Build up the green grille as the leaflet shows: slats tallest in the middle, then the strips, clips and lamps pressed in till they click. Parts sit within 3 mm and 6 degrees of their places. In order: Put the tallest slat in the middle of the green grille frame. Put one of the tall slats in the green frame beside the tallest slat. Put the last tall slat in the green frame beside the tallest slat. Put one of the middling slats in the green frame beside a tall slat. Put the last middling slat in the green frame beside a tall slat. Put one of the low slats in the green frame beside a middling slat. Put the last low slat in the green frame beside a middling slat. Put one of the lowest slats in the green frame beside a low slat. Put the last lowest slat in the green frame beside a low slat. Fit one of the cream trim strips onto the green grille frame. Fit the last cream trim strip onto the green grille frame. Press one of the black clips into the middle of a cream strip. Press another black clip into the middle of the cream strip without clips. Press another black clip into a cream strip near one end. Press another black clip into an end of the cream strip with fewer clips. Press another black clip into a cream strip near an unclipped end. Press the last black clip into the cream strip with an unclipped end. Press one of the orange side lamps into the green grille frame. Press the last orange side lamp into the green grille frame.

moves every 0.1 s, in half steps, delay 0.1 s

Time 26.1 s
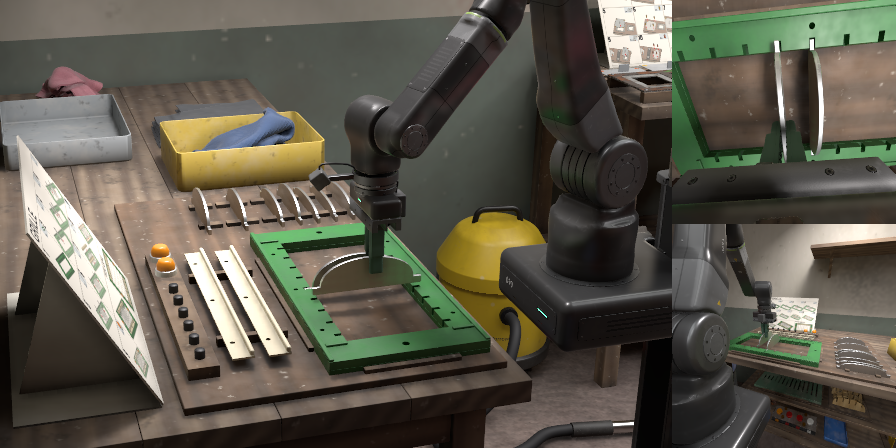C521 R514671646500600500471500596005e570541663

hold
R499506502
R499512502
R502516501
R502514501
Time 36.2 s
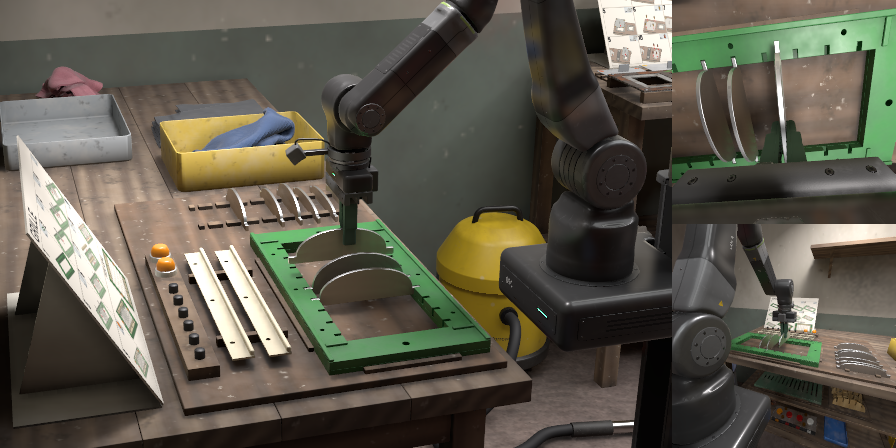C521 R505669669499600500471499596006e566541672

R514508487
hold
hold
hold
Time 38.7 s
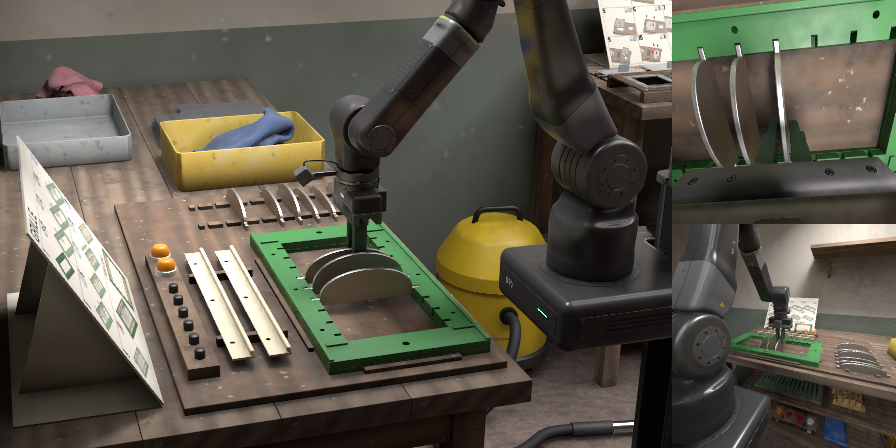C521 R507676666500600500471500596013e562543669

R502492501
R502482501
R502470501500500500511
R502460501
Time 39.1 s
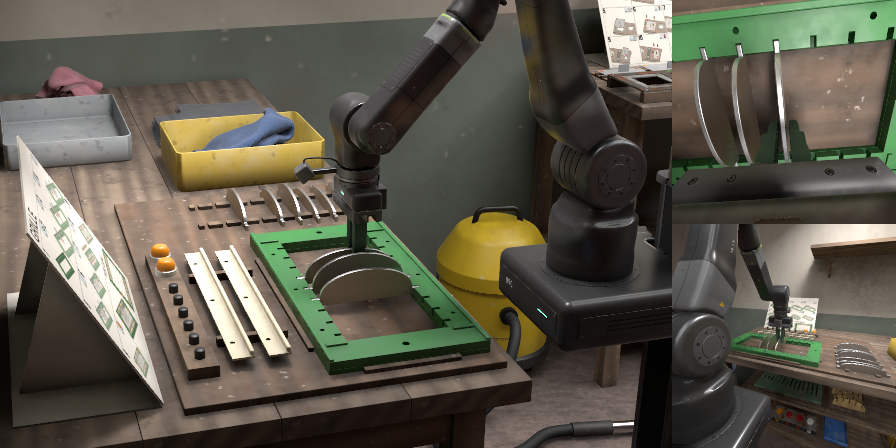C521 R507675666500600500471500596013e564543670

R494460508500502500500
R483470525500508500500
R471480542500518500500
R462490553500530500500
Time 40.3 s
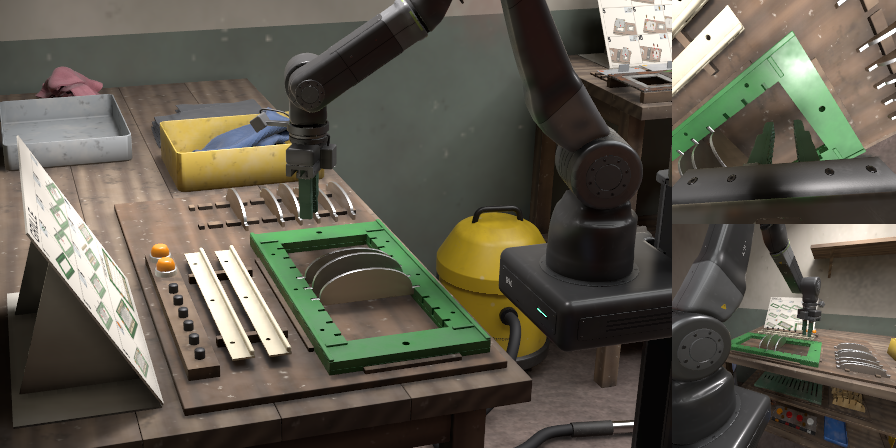C521 R486666695501600499528500596024e554546682

R458502558502536501500
R458502558502536501500
R460502559500536500500
R460502559499536502500
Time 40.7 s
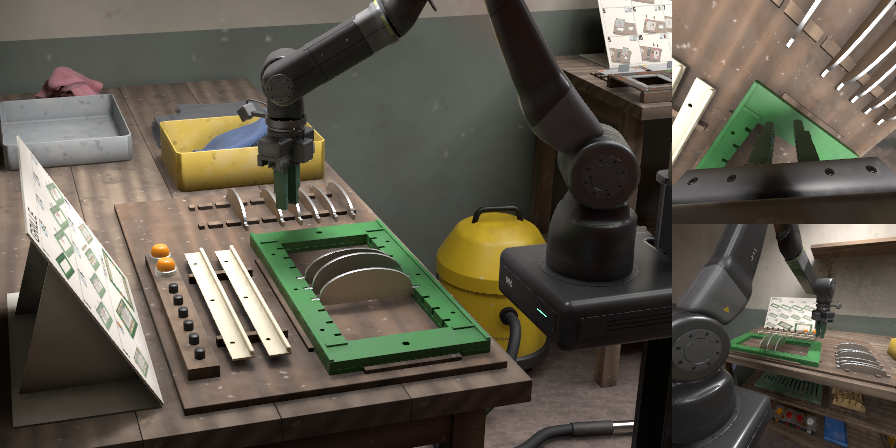C521 R476667708500600500554500584024e546551688

R458502558501538503500
R458502558502538501500
R458502558500536500500
R460504559500536500500
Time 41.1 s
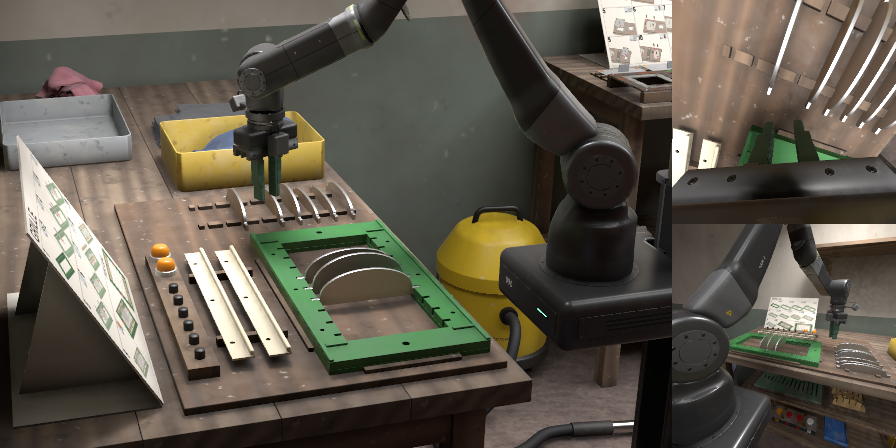C521 R466668722500600500576500565024e538557695

R460504559502536501500
R459506556502536501500
R466508551499532502500
R475510537499526502500
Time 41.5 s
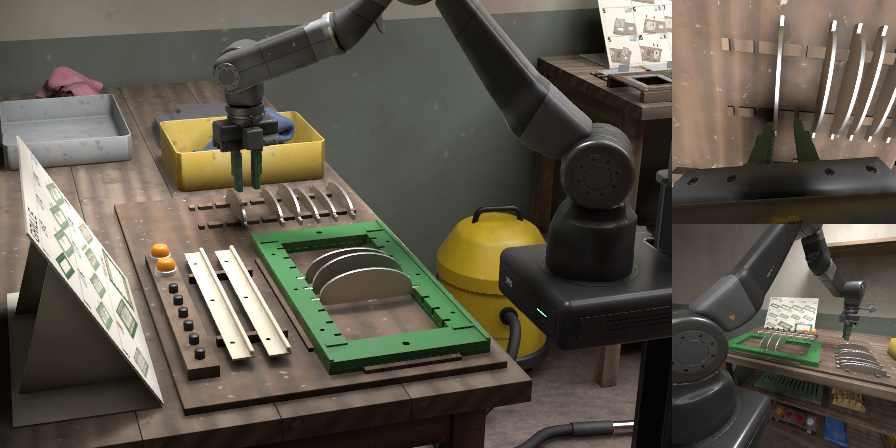C521 R457669735501600500591499542024e531565702

R486506522502516501500
R495502507502506501500
hold
hold
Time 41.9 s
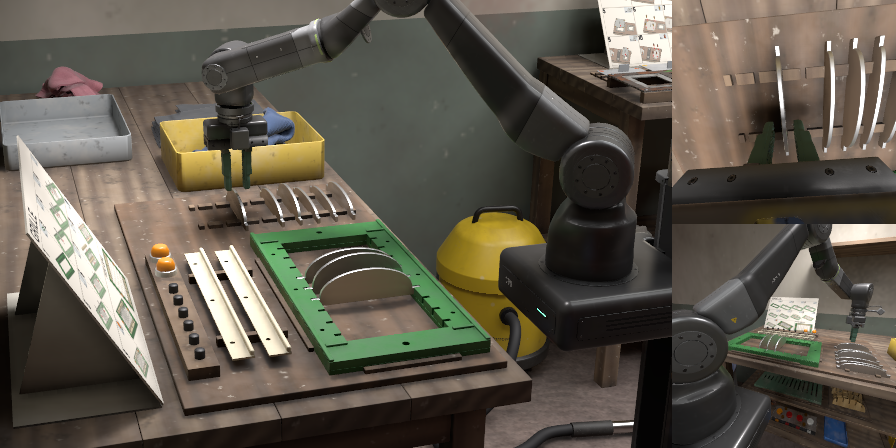C521 R453671741500600500596500529024e527570705

hold
hold
hold
R503496497
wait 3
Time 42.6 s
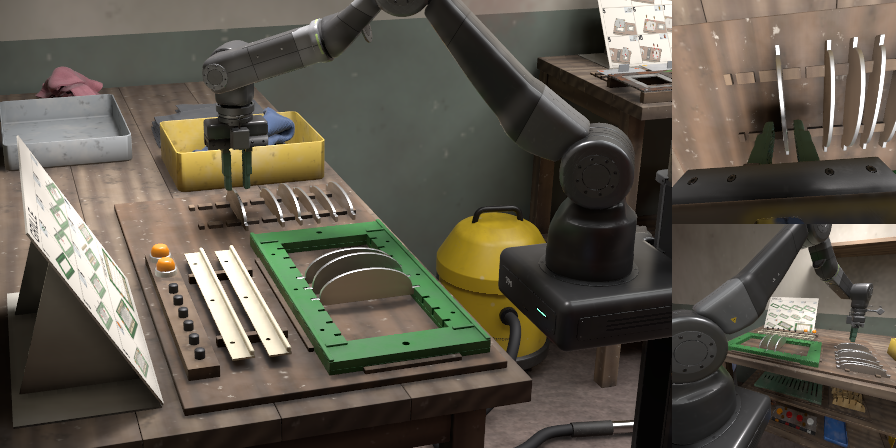C521 R453671741500600500596500529024e527569705

R503514499
R503530497
R502538496
R501536498
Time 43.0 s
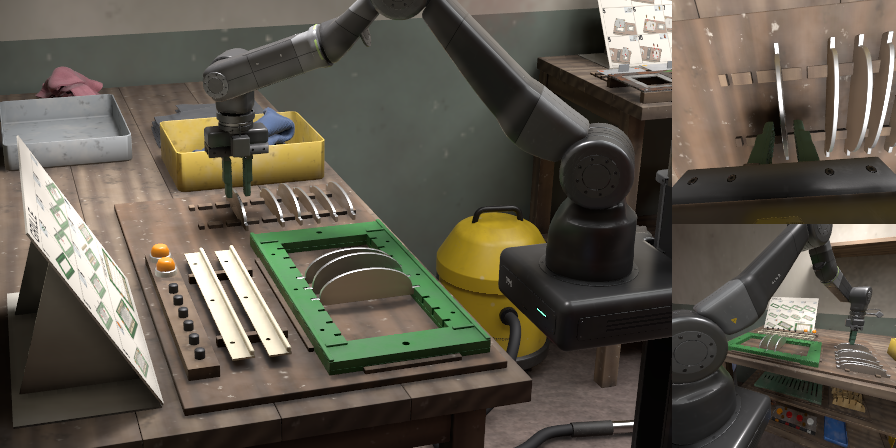C521 R453676740500600500596500529024e526571705

R503526499
R503510499
R503500499
hold
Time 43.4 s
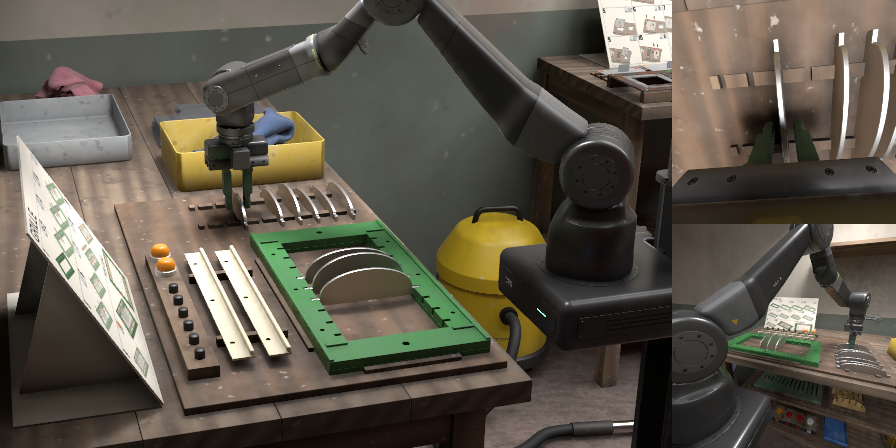C521 R453680740500600500596500529024e524573706

R503498499500500500477
hold
hold
hold
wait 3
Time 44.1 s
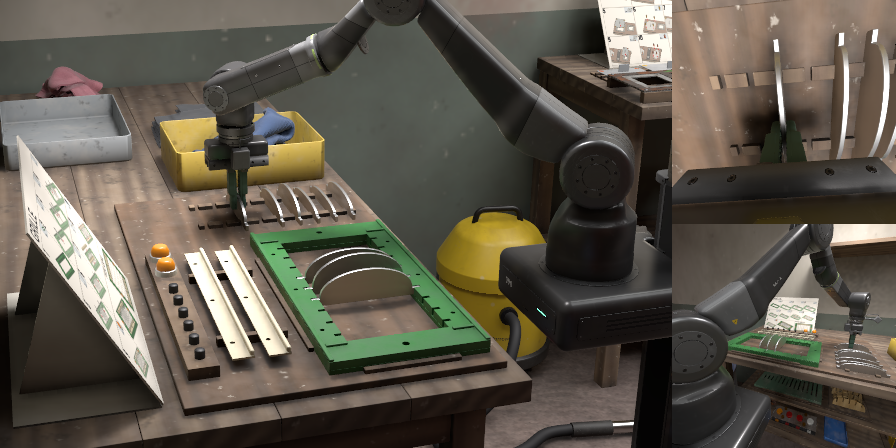C521 R453680740500600500596500529006e524573706

hold
R503492499
R503480499
R503464499
R503448499
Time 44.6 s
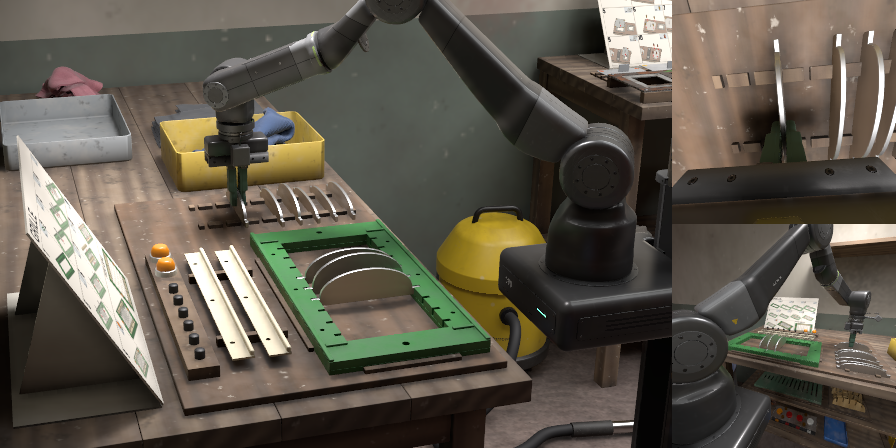C521 R453678740500600500596500529005e525573706

R503440497
R505442493
R515452476500494500500
R530464450500480500500
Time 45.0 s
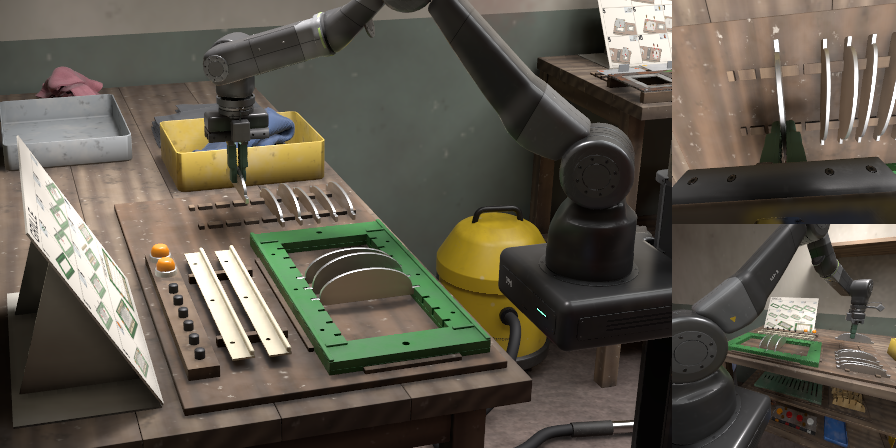C521 R453666739500600500595500530005e529568704

R546476428500470500500
R553484416500464500500
R555490412500462500500
R555494412500462500500
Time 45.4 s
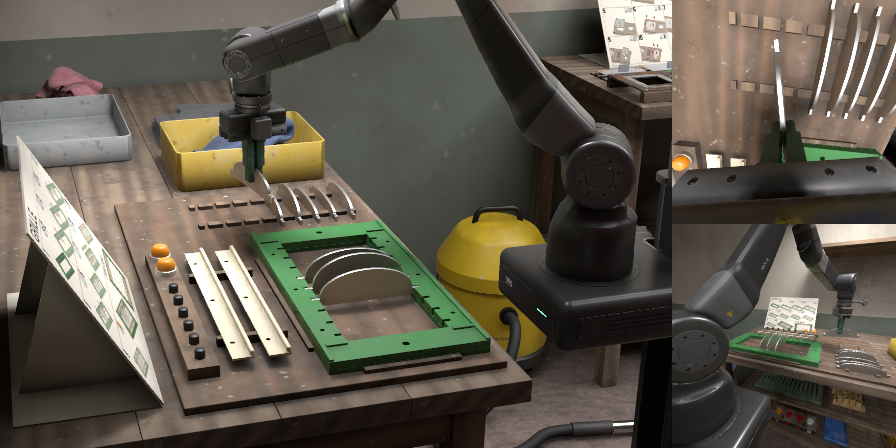C521 R463662723500600500586500552005e538558696

R556496413501462498500
R556496413501462498500
R555494412498462499500
R555494412498462499500
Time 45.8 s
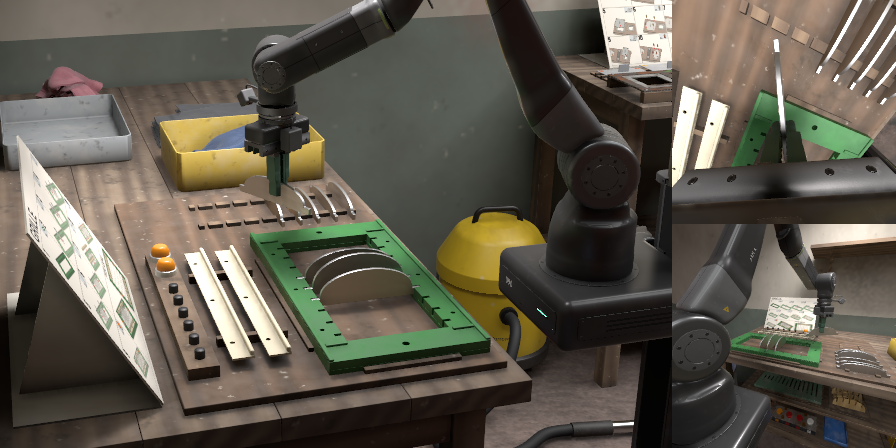C521 R475661704500600501567499575005e548550687

R555496412500462500500
R555496412500462500500
R556496415498462499500
R556496415498462499500
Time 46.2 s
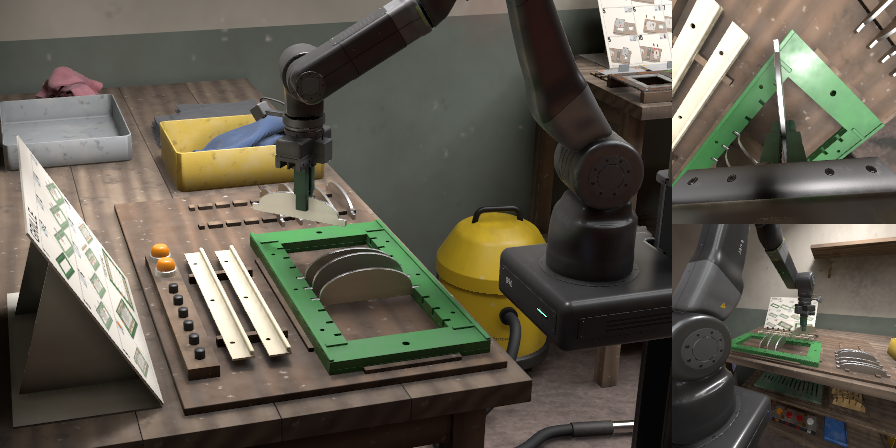C521 R487660684500600501542499591006e558544679

R554496414500462500500
R555496412500462500500
R555496412498462499500
R554496414498462499500
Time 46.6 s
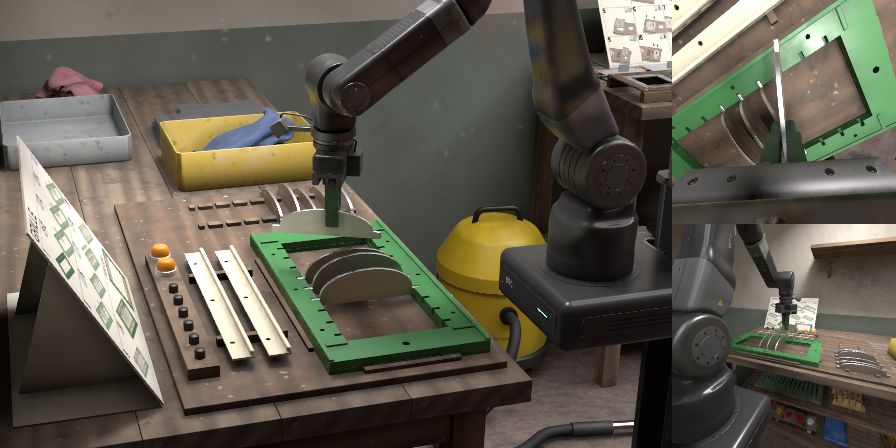C521 R499660665500600501513499599006e567541672

R554498414498462499500
R554500414498464499500
R551506420498466499500
R546514428500468500500
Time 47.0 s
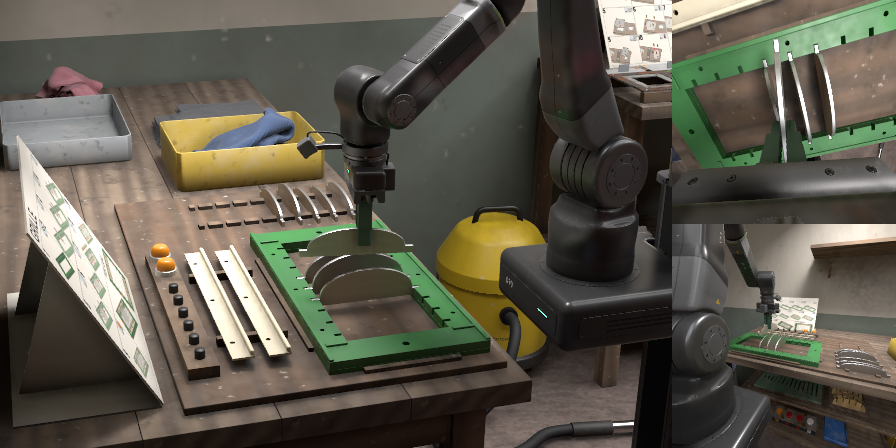C521 R511660645500600500484500599006e575539667

R533526449500478500500
R515540474498490499500
R505548493
R502544501
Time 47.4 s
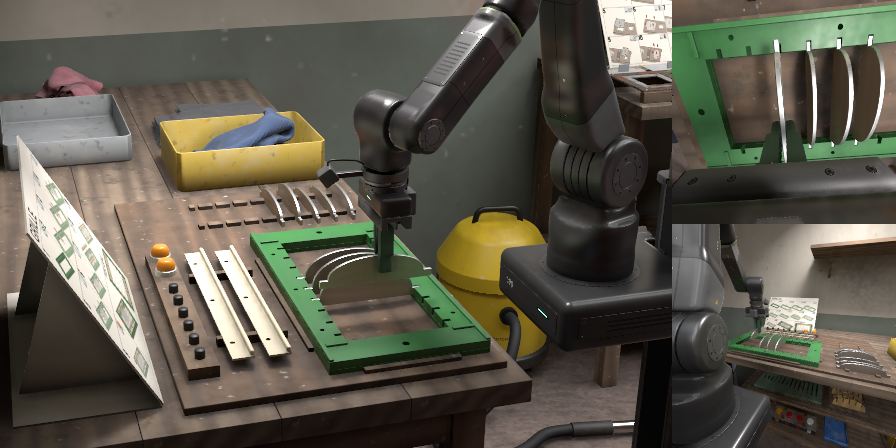C521 R517668636500600500470500596006e575540661

R502530501
hold
R501500503
hold
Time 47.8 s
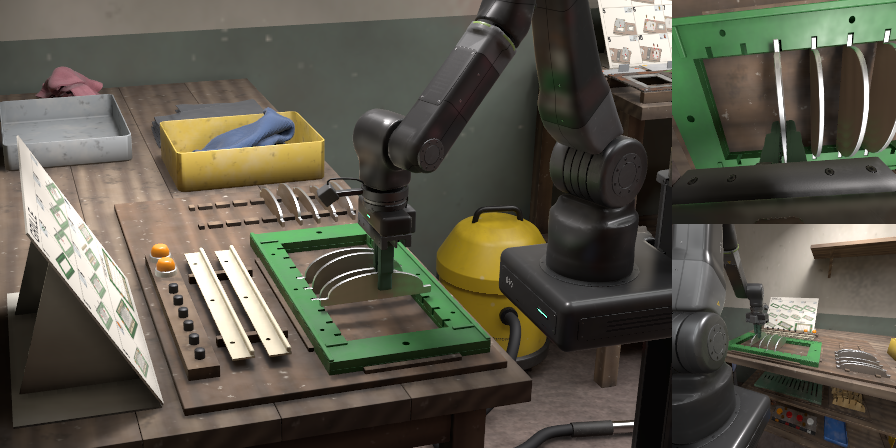C521 R517673636500600500471500596006e571542657

hold
hold
hold
R501500503
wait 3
R499504502
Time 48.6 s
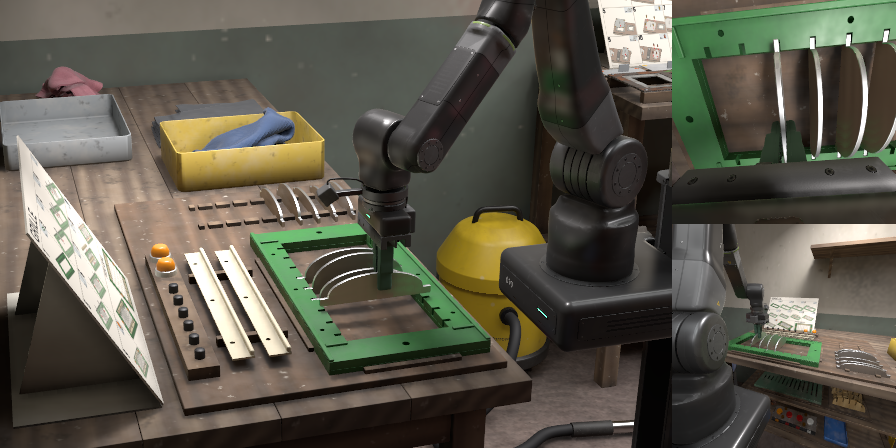C521 R517673636500600500471500596006e570542657

R499512502
R502516501
R502514501
R502512501
